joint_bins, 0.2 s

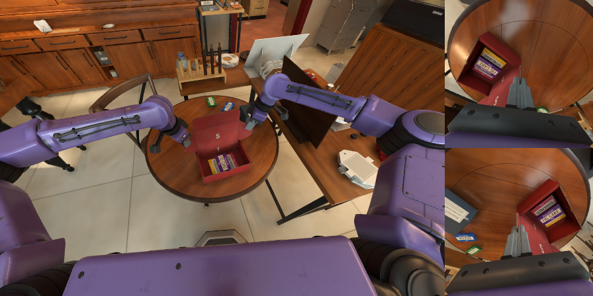R joints 103 44 74 92 -50 -81 -5, 565 -152 180, 9 26 -96, -95 30 -1, 2. L joints 105 48 76 114 -66 -81 46, 493 115 180, 21 -19 -96, 68 73 1, 2. Torso joints 719. Base. Head -4 55. Camera 122 -5 658, 57 -4 -82, -7 -100 0

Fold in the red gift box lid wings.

144 126 112 148 108 141 210 1 141 110 116 130 123 123 213 0 128 128 128 128 128 128
